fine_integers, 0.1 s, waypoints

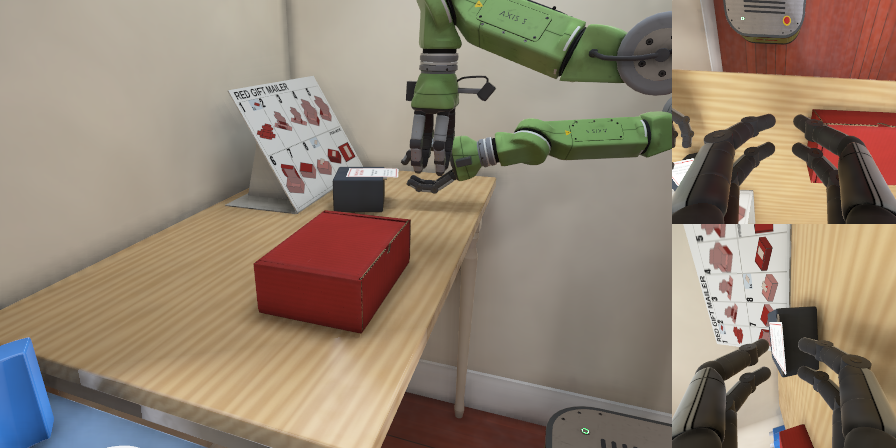R 572 -106 84, 96 8 -27, -27 -2 -96, 32, tips 18 -24 147, 18 24 146, -18 24 146, -18 -24 146. L 481 120 156, 3 1 -100, -1 100 0, 19, tips 18 18 146, 18 -17 146, -18 -18 146, -18 18 146. Base. Camera 309 938 357, 37 -86 -35, -92 -38 -3
57153,-10562,8358,-14493,13466,-10096,3173,1822,-2374,14681,1842,2399,14645,-1842,2383,14628,-1842,-2413,14638,48053,12025,15583,-206,31099,81,1881,1849,1754,14646,1842,-1727,14611,-1842,-1799,14621,-1842,1785,14638,0,0,0

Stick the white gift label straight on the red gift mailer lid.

57047,-10365,8041,-14400,13267,-10135,3233,1824,-2444,14602,1842,2411,14650,-1842,2395,14633,-1842,-2367,14612,48078,12056,15568,-35,31110,99,1916,1849,1777,14654,1842,-1761,14622,-1842,-1832,14631,-1842,1819,14649,-12,-28,-1
